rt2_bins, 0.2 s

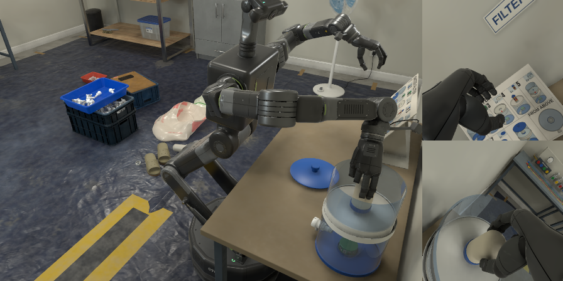R 540 -272 275, 1 0 -100, 14 -99 0, 46, tips 14 15 124, 25 76 126, 6 77 125, -10 42 58, -21 40 53. L 412 392 375, 35 -1 -94, -94 0 -35, 38, tips 15 -21 124, 21 -73 125, 4 -74 125, -12 -73 122, -28 -76 109. Base. Camera 558 -1103 940, -45 70 -56, 85 52 -3

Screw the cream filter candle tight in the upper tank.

0 128 128 128 127 128 91 169 127 117 130 128 134 129 128 134 129 128 128 128 128 128 128 129 128 128 128 128 128 156 128 128 128 128 128 128 128 128 128 128 128 128 128 128 128 128 128 128
